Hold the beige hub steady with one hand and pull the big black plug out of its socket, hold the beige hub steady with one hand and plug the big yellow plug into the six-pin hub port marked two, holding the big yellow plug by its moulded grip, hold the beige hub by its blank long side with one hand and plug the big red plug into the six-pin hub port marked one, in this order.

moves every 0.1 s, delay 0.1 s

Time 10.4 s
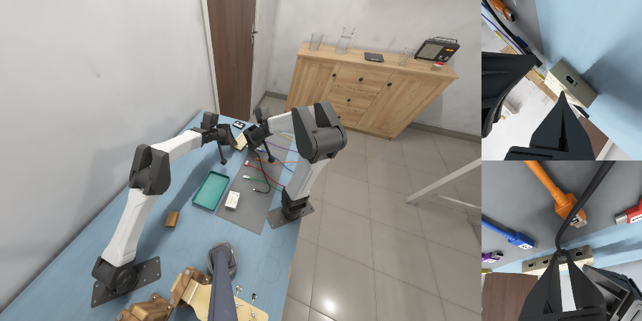C551 R513656396454579541429495430014 L496652400566554552425555536000

R506514501
R506516496497501499500
R505513496
hold
hold
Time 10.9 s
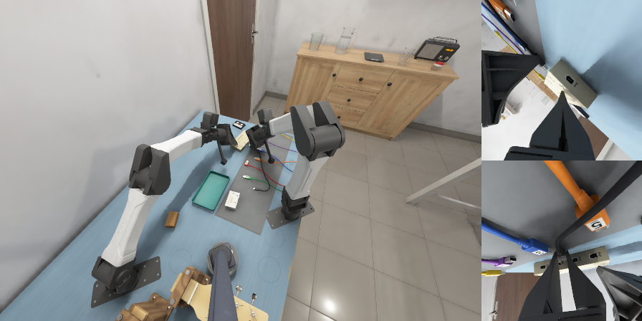C551 R515659398456578545425496434014 L496652400566554552425555536000

hold
R503507495497501499512 L494528483490501505500
R504505493496500499500 L499500493498501501500
R504489492 L500487496500501501500
R505473494497498498500 L499478499502501501510
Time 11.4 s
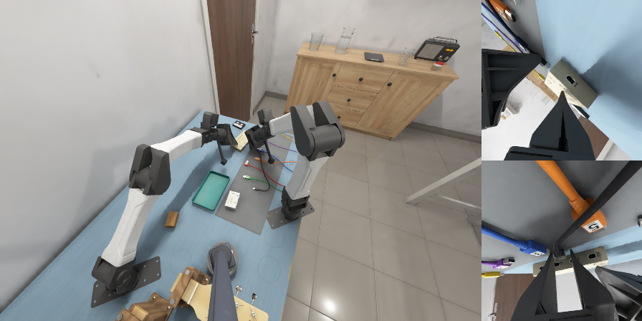C551 R515659398455578544425495434026 L496651400566554553426556537000

R507465502499492499500 L495474502504500503507
R508466515501486501500 L494473506507499505511
R515476528502482502500 L491479508509498507500
R522488537501480502500 L489483510510498507508
R530497542499479502500 L488484509510498507500
